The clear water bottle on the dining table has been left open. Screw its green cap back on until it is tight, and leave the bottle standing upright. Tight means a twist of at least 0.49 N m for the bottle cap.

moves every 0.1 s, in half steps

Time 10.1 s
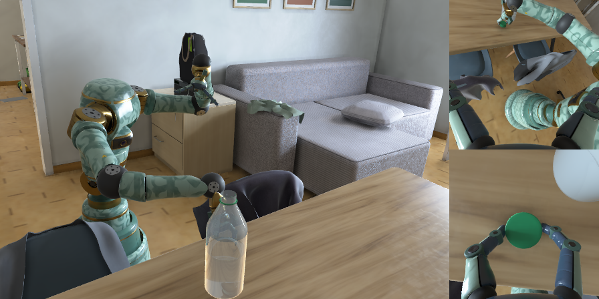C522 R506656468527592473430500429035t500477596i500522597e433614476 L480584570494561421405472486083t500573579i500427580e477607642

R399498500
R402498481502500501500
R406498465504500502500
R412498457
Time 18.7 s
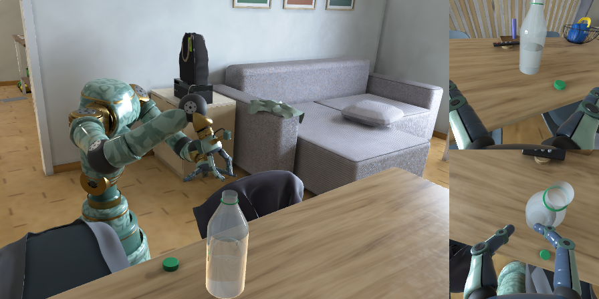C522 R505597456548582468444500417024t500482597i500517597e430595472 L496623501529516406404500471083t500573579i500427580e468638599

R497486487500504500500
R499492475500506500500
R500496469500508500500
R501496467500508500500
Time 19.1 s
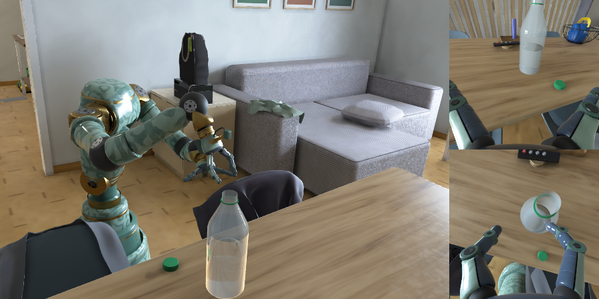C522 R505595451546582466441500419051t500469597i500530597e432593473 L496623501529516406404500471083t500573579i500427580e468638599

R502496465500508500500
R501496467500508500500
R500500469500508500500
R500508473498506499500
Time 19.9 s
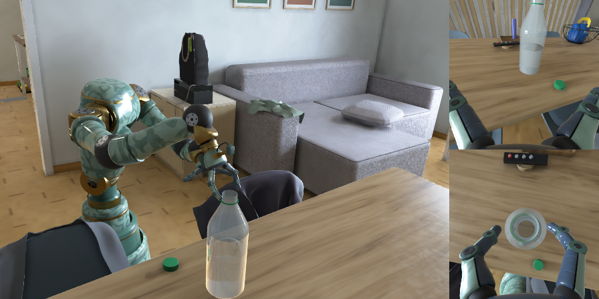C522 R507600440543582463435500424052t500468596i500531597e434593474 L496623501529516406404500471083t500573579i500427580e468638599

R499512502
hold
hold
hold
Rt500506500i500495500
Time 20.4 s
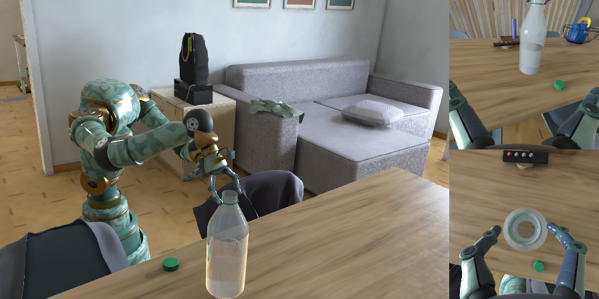C522 R507602440543582463435500424052t500468597i500531597e434594474 L496623501529516406404500471083t500573579i500427580e468638599

hold
hold
Rt500504500i500495500
Rt500504500i500495500
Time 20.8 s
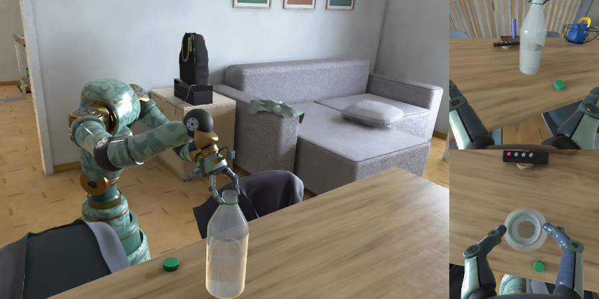C522 R507602440543582463435500424039t500475597i500525597e434594474 L496623501529516406404500471083t500573579i500427580e468638599

Rt500505500i500495500
Rt500505500i500495500
Rt500505500i500495500
Rt500501500i500497500
Rt500512496i500482494
Rt500524490i500467483
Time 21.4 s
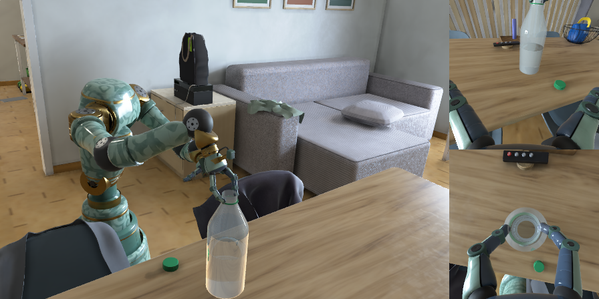C522 R507602440543582463435500424030t500480597i500520597e434594474 L496623501529516406404500471083t500573579i500427580e468638599

Rt500531482i500460471
Rt500527486i500464477
Rt500519492i500472487
Rt500512496i500480493
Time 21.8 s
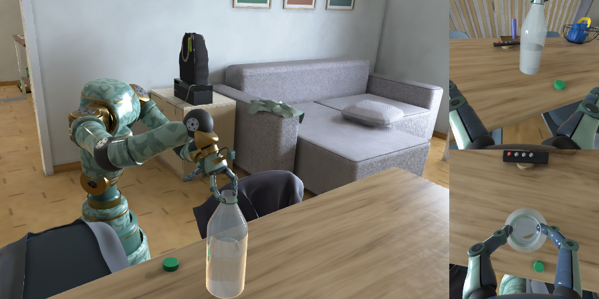C522 R507602440543582463435500424026t500482596i500519596e434594474 L496623501529516406404500471083t500573579i500427580e468638599

hold
Rt500513496
hold
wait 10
R498494504
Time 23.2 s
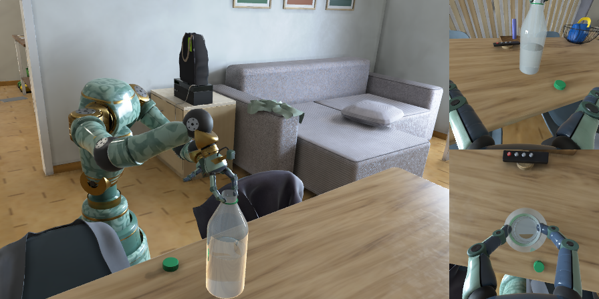C522 R507602440543582463435500424028t500481596i500519596e434594474 L496623501529516406404500471083t500573579i500427580e468638599

R498490504
R497488505
R495484504t500518493i500476489
R495482504t500521491i500472486
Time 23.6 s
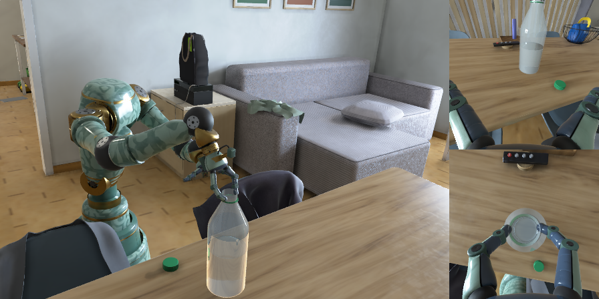C522 R507600440543582463435500424028t500481596i500519597e434593474 L496623501529516406404500471083t500573579i500427580e468638599

R495482504t500523489i500468482
R495484504t500525487i500465478
Rt500527485i500462474
Rt500528484i500461472
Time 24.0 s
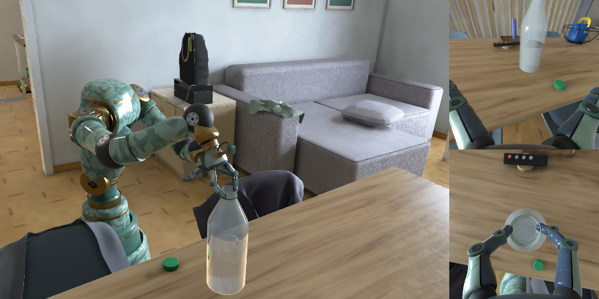C522 R507599440543582463435500424026t500482595i500519596e435592474 L496623501529516406404500471083t500573579i500427580e468638599

hold
R497492505
R496488507500498500500
R495484509500496500500
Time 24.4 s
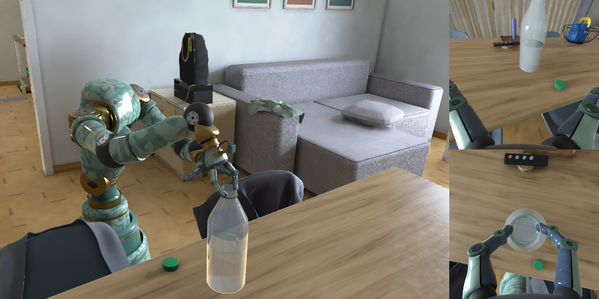C522 R507598440543582463435500424026t500482595i500519596e435592475 L496623501529516406404500471083t500573579i500427580e468638599

R494484517498494499500
R493486526498492499500
R491490536500492500500
R490494549501492498500
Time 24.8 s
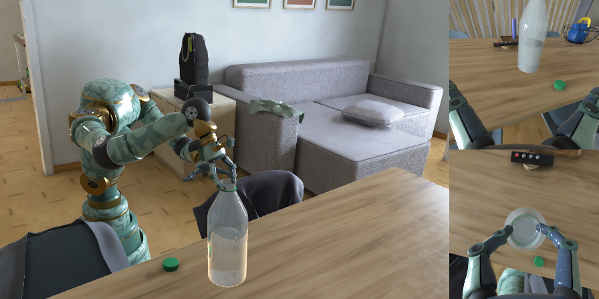C522 R507597446546582465440500420026t500482595i500519596e433592474 L496623501529516406404500471083t500573579i500427580e468638599

R491496561501492498500
R489500569500490500500
R487500577500490500500
R486502579500492500500
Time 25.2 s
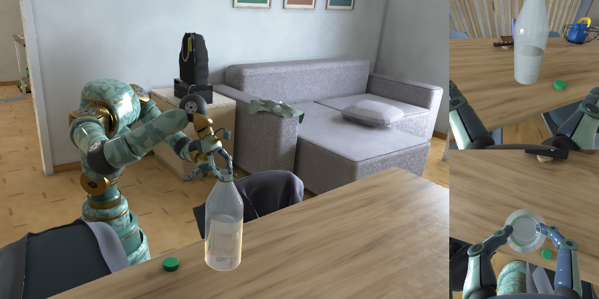C522 R505598460548582468445500416025t500482595i500519596e430595472 L496623501529516406404500471083t500573579i500427580e468638599

R488502575500492500500
R491504570500490500500
R490506558500490500500
R491506547502492501500
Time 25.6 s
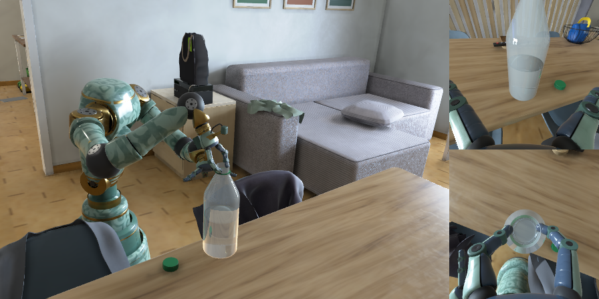C522 R503600474550582472451500413025t500482595i500519596e429597471 L496623501529516406404500471083t500573579i500427580e468638599

R493504535502494501500
R494504524500496500500
R495502513
R496498507
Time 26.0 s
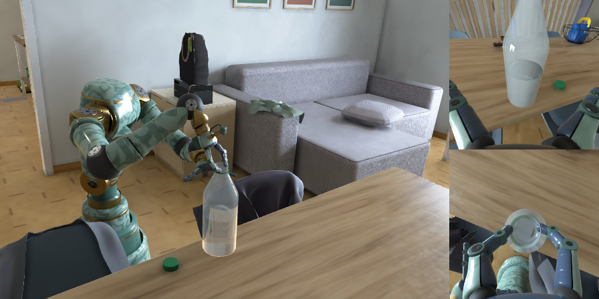C522 R503602478551582473453500412025t500482595i500519596e429598471 L496623501529516406404500471083t500573579i500427580e468638599

R498498504500498500500
hold
hold
R496496503
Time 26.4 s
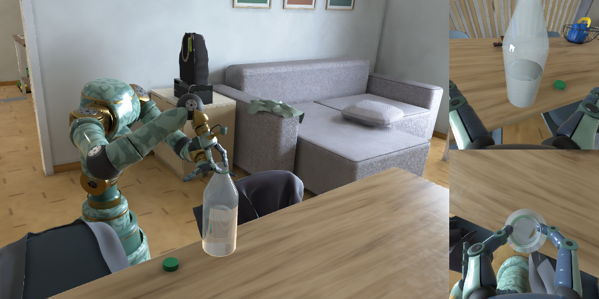C522 R503602478551582474454500411025t500482595i500519596e429598471 L496623501529516406404500471083t500573579i500427580e468638599

R498500504t500521490i500468481
Rt500508498i500487497
Rt500499500i500501500
Rt500497500i500503500
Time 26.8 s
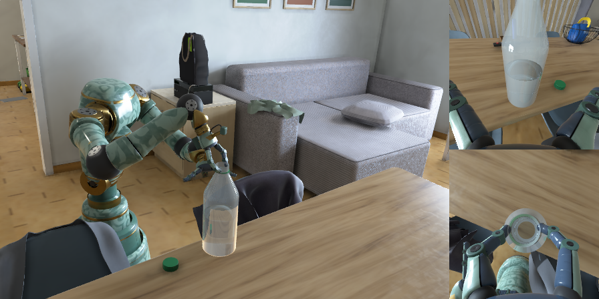C522 R503602478551582474454500411030t500479596i500520597e429598471 L496623501529516406404500471083t500573579i500427580e468638599

Rt500496500i500505500
Rt500486500i500515500
R497498501t500484500
Rt500490500i500509500
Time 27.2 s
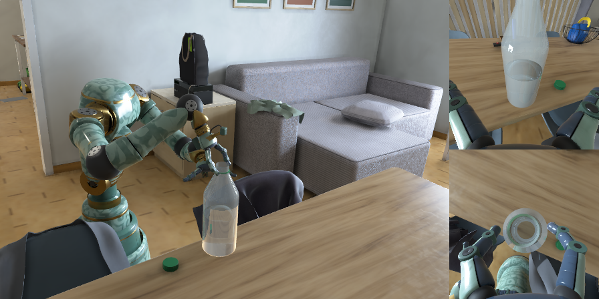C522 R503602478551582474454500411057t500465596i500533597e429599471 L496623501529516406404500471083t500573579i500427580e468638599

Rt500498500
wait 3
R498494504
R494478503
R487462500
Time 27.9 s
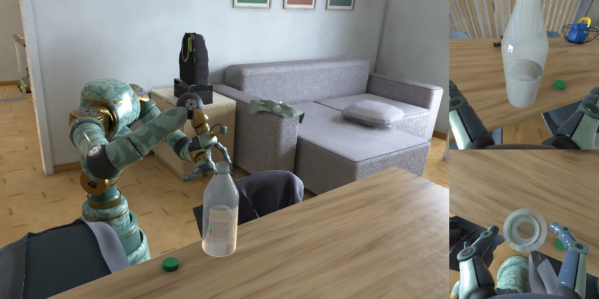C522 R503600478551582474454500411058t500465596i500534597e430598471 L496623501529516406404500471083t500573579i500427580e468638599

R467464485496492507500
R448474466494484515500
R431490451493478519500
R425504445493474521500
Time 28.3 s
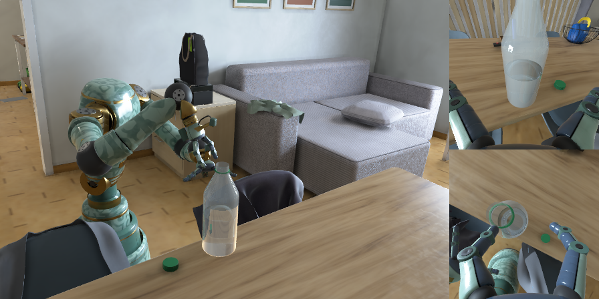C522 R493595471546585476464493407058t500465596i500534597e423595469 L496623501529516406404500471083t500573579i500427580e468638599

R428518447493472521500
R438532454493472521500
R450548463491472522500
R461562471491474522500
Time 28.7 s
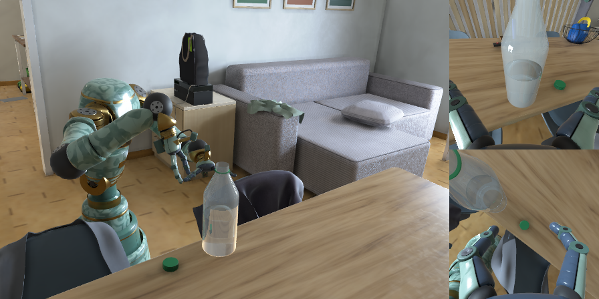C522 R479603461536591480486484402058t500465596i500534597e410596465 L496623501529516406404500471083t500573579i500427580e468638599

R472578481493474523500
R480590487493472523500
R484596492493472521500
R486596493493476521500
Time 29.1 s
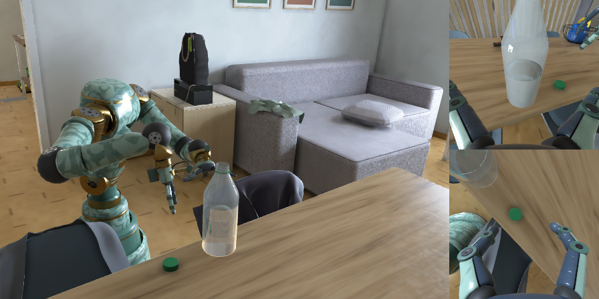C522 R474622457524595481509478403058t500466596i500534597e403599464 L496623501529516406404500471083t500573579i500427580e468638599

R491590495504484522500
R495584497517492524500
R498576499522498523500
R500566500521500520500
